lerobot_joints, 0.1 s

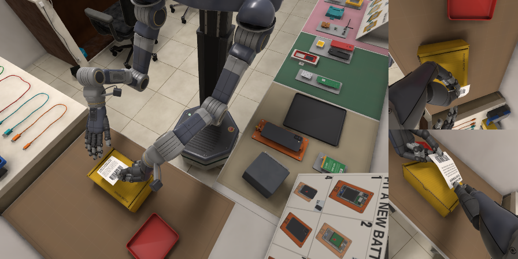R joints 16 38 -16 97 24 -96 4, 549 -170 948, -3 18 -98, 99 17 0, 29, tips 55 104 74, 27 144 97, 4 153 102, -17 145 97, -40 123 85. L joints -12 53 5 63 28 -85 127, 673 -26 989, 44 -88 -17, -3 -20 98, 0, tips 16 -40 124, 24 -51 125, 7 -50 125, -10 -43 56, -22 -41 51. Torso joints 560. Base. Camera 745 314 1639, -44 -25 -86, -42 91 -5
{"right_j1.pos": 16.3, "right_j2.pos": 37.6, "right_j3.pos": -15.6, "right_j4.pos": 97.5, "right_j5.pos": 24.0, "right_j6.pos": -96.4, "right_j7.pos": 3.8, "right_grip.pos": 30, "right_thumb_x.pos": 55.3, "right_thumb_y.pos": 104.0, "right_thumb_z.pos": 74.3, "right_index_x.pos": 27.1, "right_index_y.pos": 143.5, "right_index_z.pos": 96.7, "right_middle_x.pos": 4.4, "right_middle_y.pos": 152.9, "right_middle_z.pos": 102.2, "right_ring_x.pos": -17.4, "right_ring_y.pos": 144.6, "right_ring_z.pos": 97.1, "right_little_x.pos": -39.7, "right_little_y.pos": 123.1, "right_little_z.pos": 85.1, "left_j1.pos": -12.3, "left_j2.pos": 53.0, "left_j3.pos": 4.5, "left_j4.pos": 63.4, "left_j5.pos": 27.7, "left_j6.pos": -85.1, "left_j7.pos": 126.8, "left_grip.pos": 0, "left_thumb_x.pos": 15.5, "left_thumb_y.pos": -40.2, "left_thumb_z.pos": 123.9, "left_index_x.pos": 23.6, "left_index_y.pos": -51.2, "left_index_z.pos": 124.8, "left_middle_x.pos": 7.0, "left_middle_y.pos": -50.2, "left_middle_z.pos": 125.0, "left_ring_x.pos": -10.0, "left_ring_y.pos": -43.1, "left_ring_z.pos": 55.7, "left_little_x.pos": -21.8, "left_little_y.pos": -41.5, "left_little_z.pos": 50.8, "t1.pos": 560.2, "forward.pos": 0.0, "left.pos": 0.0, "turn_left.pos": 0.0}

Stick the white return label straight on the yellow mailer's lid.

{"right_j1.pos": 16.0, "right_j2.pos": 37.9, "right_j3.pos": -15.7, "right_j4.pos": 97.2, "right_j5.pos": 23.9, "right_j6.pos": -96.6, "right_j7.pos": 4.2, "right_grip.pos": 30, "right_thumb_x.pos": 54.7, "right_thumb_y.pos": 103.8, "right_thumb_z.pos": 74.3, "right_index_x.pos": 27.2, "right_index_y.pos": 143.5, "right_index_z.pos": 96.7, "right_middle_x.pos": 4.4, "right_middle_y.pos": 153.1, "right_middle_z.pos": 102.1, "right_ring_x.pos": -17.1, "right_ring_y.pos": 145.1, "right_ring_z.pos": 97.3, "right_little_x.pos": -39.8, "right_little_y.pos": 122.4, "right_little_z.pos": 85.6, "left_j1.pos": -12.2, "left_j2.pos": 52.9, "left_j3.pos": 4.3, "left_j4.pos": 63.4, "left_j5.pos": 27.3, "left_j6.pos": -85.0, "left_j7.pos": 126.7, "left_grip.pos": 0, "left_thumb_x.pos": 16.3, "left_thumb_y.pos": -54.5, "left_thumb_z.pos": 118.7, "left_index_x.pos": 22.1, "left_index_y.pos": -45.4, "left_index_z.pos": 122.5, "left_middle_x.pos": 5.5, "left_middle_y.pos": -41.8, "left_middle_z.pos": 120.4, "left_ring_x.pos": -10.1, "left_ring_y.pos": -43.3, "left_ring_z.pos": 55.5, "left_little_x.pos": -21.4, "left_little_y.pos": -41.5, "left_little_z.pos": 50.7, "t1.pos": 560.2, "forward.pos": 0.0, "left.pos": 0.0, "turn_left.pos": 0.0}
